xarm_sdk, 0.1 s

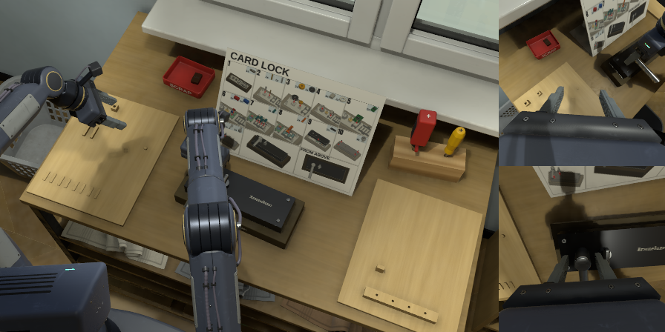R 550 47 115, 0 0 -100, -7 -100 0, 50. L 567 293 229, 40 -40 -82, -71 -71 0, 68. Base. Camera -81 -298 1413, 46 17 -87, 36 -93 1
right.set_servo_cartesian([550.2, 47.4, 115.5, 179.9, 0.1, -3.9])
right.set_gripper_position(389)
left.set_servo_cartesian([566.8, 292.9, 229.1, -179.8, -34.5, -45.3])
left.set_gripper_position(529)
base.move(0.0, 0.0, 0.0)

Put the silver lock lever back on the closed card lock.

right.set_servo_cartesian([550.3, 46.8, 114.5, 179.8, 0.2, -4.0])
left.set_servo_cartesian([567.2, 292.7, 228.5, -179.8, -34.4, -45.3])
base.move(0.0, -0.1, 0.0)
